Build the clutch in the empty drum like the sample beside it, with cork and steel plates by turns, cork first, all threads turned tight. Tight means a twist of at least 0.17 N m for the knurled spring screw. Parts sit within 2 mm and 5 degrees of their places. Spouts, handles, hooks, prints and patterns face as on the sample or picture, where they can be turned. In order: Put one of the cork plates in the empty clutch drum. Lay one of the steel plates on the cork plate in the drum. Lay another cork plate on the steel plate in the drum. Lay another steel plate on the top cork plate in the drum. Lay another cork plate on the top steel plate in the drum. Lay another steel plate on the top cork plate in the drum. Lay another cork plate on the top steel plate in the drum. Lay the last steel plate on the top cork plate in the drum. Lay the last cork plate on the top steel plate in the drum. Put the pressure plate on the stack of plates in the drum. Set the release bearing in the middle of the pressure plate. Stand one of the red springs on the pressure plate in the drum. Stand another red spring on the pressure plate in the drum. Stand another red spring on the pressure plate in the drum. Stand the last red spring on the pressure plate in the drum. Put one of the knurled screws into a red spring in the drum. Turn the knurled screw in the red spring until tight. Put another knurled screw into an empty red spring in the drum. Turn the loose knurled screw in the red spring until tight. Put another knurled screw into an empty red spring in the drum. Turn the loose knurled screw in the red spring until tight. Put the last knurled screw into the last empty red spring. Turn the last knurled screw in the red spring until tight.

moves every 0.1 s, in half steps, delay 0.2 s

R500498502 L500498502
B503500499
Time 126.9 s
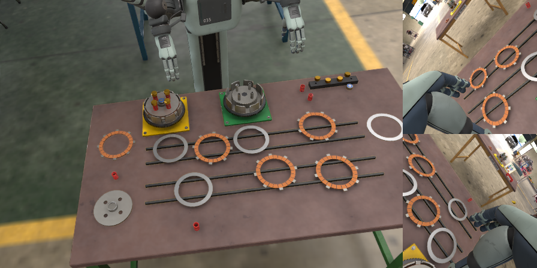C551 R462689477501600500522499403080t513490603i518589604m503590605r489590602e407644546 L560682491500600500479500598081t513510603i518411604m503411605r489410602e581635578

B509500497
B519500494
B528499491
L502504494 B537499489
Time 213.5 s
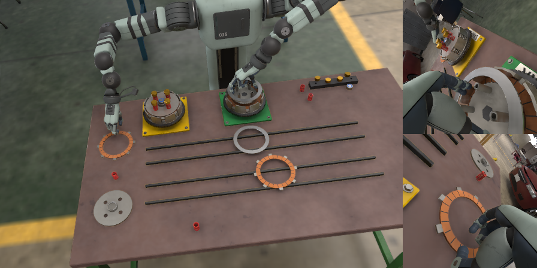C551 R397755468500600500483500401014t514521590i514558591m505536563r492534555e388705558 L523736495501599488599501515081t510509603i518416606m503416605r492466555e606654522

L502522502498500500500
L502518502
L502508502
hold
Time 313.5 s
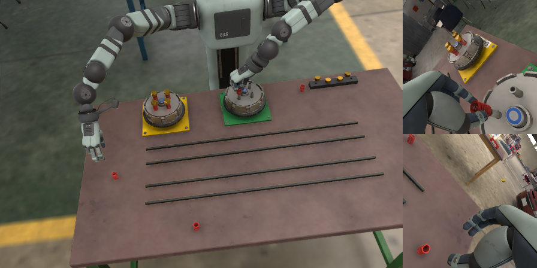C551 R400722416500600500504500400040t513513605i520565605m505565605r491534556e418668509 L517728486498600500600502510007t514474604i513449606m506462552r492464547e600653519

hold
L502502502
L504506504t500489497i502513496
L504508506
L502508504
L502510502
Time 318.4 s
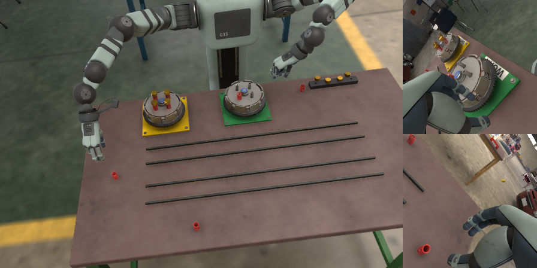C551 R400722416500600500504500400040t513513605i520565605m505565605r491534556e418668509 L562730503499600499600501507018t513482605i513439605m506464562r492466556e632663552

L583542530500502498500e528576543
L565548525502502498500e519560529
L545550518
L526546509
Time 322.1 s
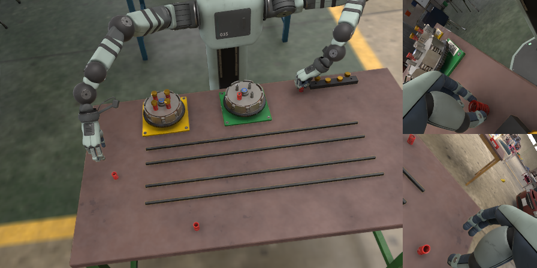C551 R400722416500600499504499400040t513513605i520565605m505565605r491534556e418668509 L586756511500600500600500504006t513473604i513446605m506463562r492466555e641684564

Li501512496m500500497r500500498
Lt500488497r500500498
Lm500500497r500500498
hold
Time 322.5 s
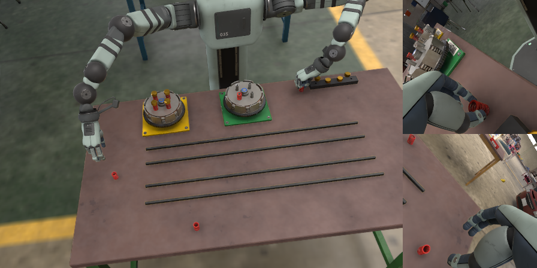C551 R400722416500600500504500400040t513513605i520565605m505565605r491534556e418668509 L586756511500600500600500504005t513472604i513447605m506463558r492466552e641684564

Lt501488496m500500497r500500498
L500490502
L500472502
L494452502m500499499r500499498
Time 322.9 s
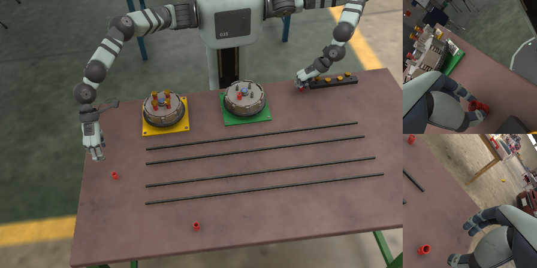C551 R400722416500600500504499400040t513513605i520565605m505565605r491534556e418668509 L586755511500600500600500504005t513472604i513447605m506463555r492466550e641684564

L484434501
L462428496
L438430491
L419436487500498500500m500500499r500499499
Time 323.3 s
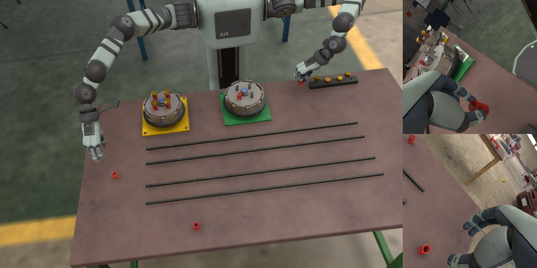C551 R400722416500600499504499400040t513513605i520565605m505565605r491534556e418668509 L583744511500600500600500504005t513472604i513447605m506462553r492465548e641682565

L409446486
L405456486500498502500
L401464486500496502500
L399472484
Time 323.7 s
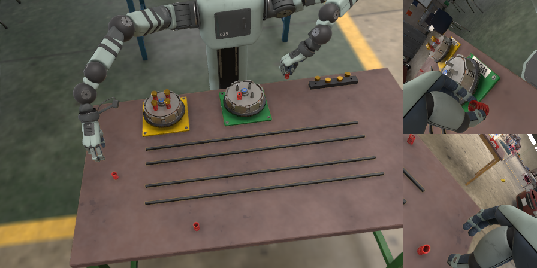C551 R400722416500600500504500400040t513513605i520565605m505565605r491534556e418668509 L565731508501600500600499505005t513472604i513447605m506462552r492464547e636669557

L399476484498498502500e443458425
L397480482498496504500e435464425
L395486483e427466427
L401494484e423474431
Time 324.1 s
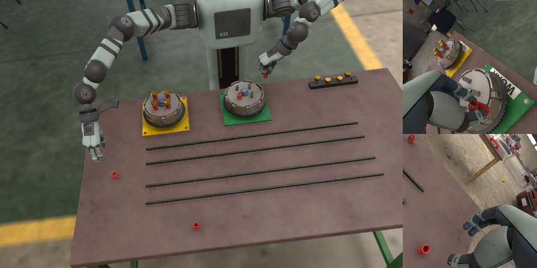C551 R400722416500600499503499400040t513513605i520565605m505565605r491534556e418667509 L540725504500600500600500507005t513472604i513447605m506462552r492464547e621654539

L411502486500498502500
L430508489
L454516494
L476518497
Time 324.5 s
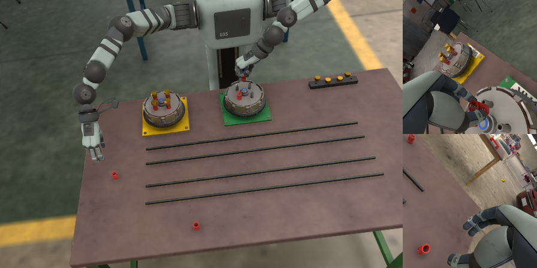C551 R399722416500600500504500400040t513513605i520565605m505565605r491534556e418668509 L521725501499600501600501508005t513472604i513447605m506462552r492464547e609650528

hold
hold
L502498502
hold
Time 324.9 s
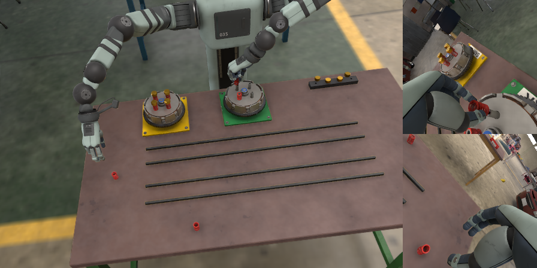C551 R400722416500600500504500400040t513513605i520565605m505565605r491534556e418667509 L516728500498600501600502508005t513472604i513447605m506462552r492464547e602650523

L502502502
L504506502
L506508504
L504510504
L502510504
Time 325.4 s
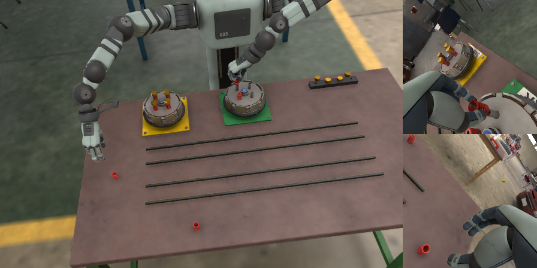C551 R400722416500600500504499400040t513513605i520565605m505565605r491534556e418667509 L516728500498600500600502509005t513472604i513447605m506462552r492464547e602650522

L502510502
L502510502
L502510502498500500500
L502510502
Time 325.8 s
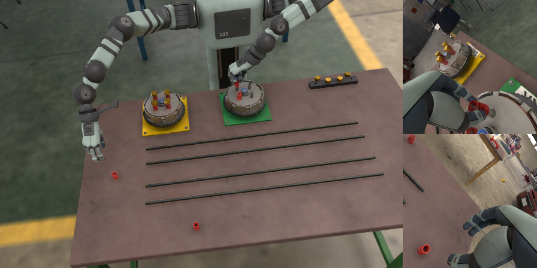C551 R400722416500600500504500400040t513513605i520565605m505565605r491534556e418667509 L517731500498600500600502509005t513472604i513447605m506462552r492464547e602651521

L502510502
L502510502
L502510504
L502510504
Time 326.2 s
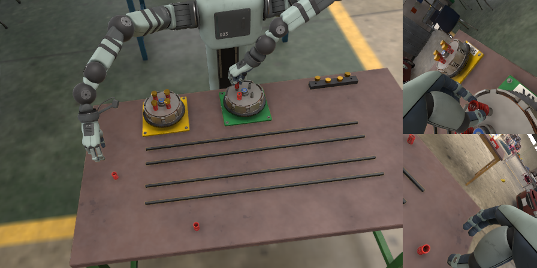C551 R400722416500600500504500400040t513513605i520565605m505565605r491534556e418667509 L517733500498600500600502509005t513472604i513447605m506462552r492464547e602652520

L502510502
L502508502
hold
hold
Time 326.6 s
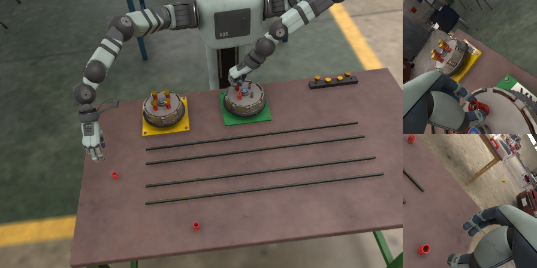C551 R400722416500600500504500400040t513513605i520565605m505565605r491534556e418667509 L517736500498600500600502509005t513472604i513447605m506462552r492464547e601654519

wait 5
Ri500501500
Rt500495500i499507501m499491496
Rt500486501i496515501m499478483
Rt500480499i496520499m500473467
